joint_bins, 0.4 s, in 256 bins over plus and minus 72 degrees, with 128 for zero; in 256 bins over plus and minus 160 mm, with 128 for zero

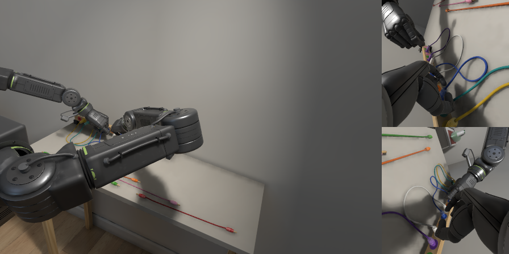R joints 105 37 -122 101 94 -18 -37, 566 -60 77, 49 3 -87, 1 100 3, 10, tips 14 23 90, 14 56 92, 6 37 62, -8 34 56, -18 32 50. L joints 90 35 -108 85 108 -29 -60, 602 69 31, 41 -1 -91, 1 100 -1, 10, tips 15 -22 89, 15 -52 91, 6 -38 53, -8 -36 47, -19 -35 42. Torso joints 640. Base. Camera -144 -527 647, 84 23 -50, 35 -92 16

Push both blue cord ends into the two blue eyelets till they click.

128 128 128 128 128 128 128 34 128 128 128 128 128 128 128 128 128 128 128 128 128 128 128 128 128 128 128 128 128 128 23 128 125 128 127 126 128 128 129 134 128 129 131 128 129 132 128 128 128 128
